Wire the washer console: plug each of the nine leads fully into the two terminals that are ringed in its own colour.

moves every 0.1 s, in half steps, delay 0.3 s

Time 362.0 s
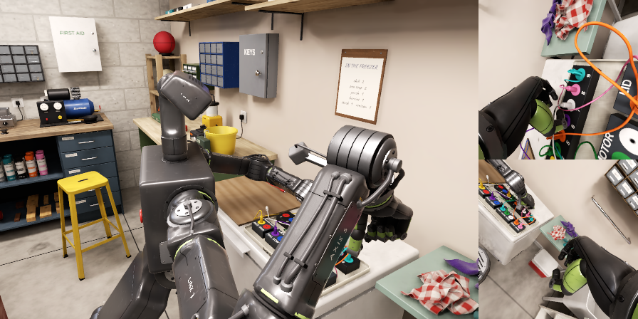C520 R557577360500600500570500572012t518528607i517566608m506544574r490540566l479539560e502582309 L581650474499594534400498504012t517472607i517433608m507456574r490460566l479461559e519607527

L499500504501492498500t500499499i500502499
L499500504504486495500t501494497i501507497m500500498r500500498l500500499
L499502502t500498499i500502499m499500500r499500500l501500500
L499502502t501493498i501506498m500500498r500500498l501500499
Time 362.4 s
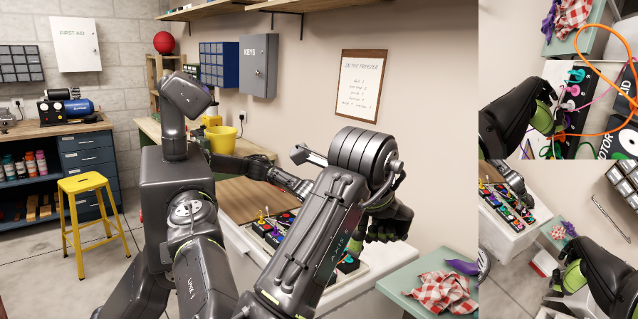C520 R557577360500600500570500572012t518528607i517566608m506544574r490540566l479539560e502582309 L582650474499594534400498503012t517472607i517434608m507456575r490460566l478461559e519607527

Lt500500501i500501501m500500501r500500501l500500501
Lt500495498i501506498m500500498r500500499l500500499
L497500503t500501501i500500501m500500501r500500501l500500501
Lt500502502i500497502r500500501
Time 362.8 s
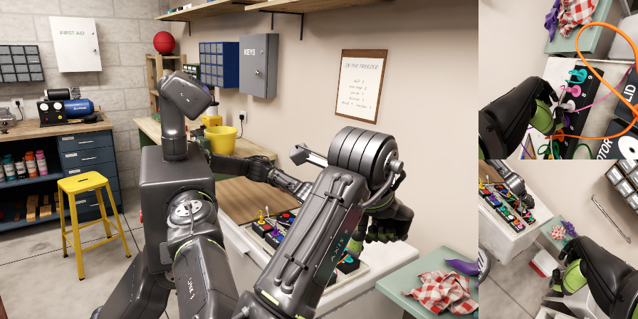C520 R557577360500600500570500572012t518528607i517566608m506544574r490540566l479539560e502582309 L582650475499593536400500498003t518466605i518440606m506456573r490460565l479461558e520608525

Lt500504502i499496502
hold
Lt500500501i500501500
L496496502t500495500i501505500
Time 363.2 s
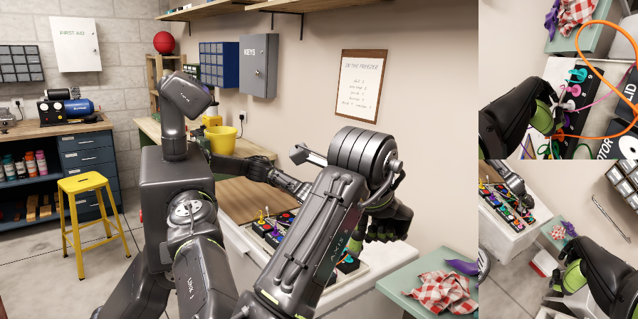C520 R557577360500600500570500572012t518528607i517566608m506544574r490540566l479539560e502582309 L582651475499593536400500498004t518467606i518439607m506456574r490460566l479461559e520608525

L496494502
Li500505500
L499498502i500505500
Li500505500
L499500502t500503500i501505500
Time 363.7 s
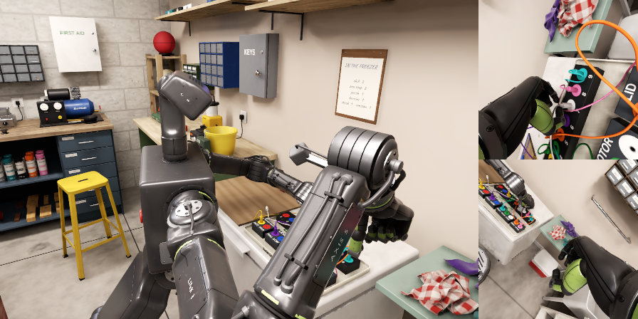C520 R557577360500600500570500572012t518528607i517566608m506544574r490540566l479539560e502582309 L582650475499593536400500498001t518465607i519442608m506456574r490460566l479461559e520608525

L499504502i501505499
L497514500t500498498i501503498
L496522502t500494498i500503498m500500498r500500498l500500499
L496526502t501493498i501504498m500500497r500500497l501500498
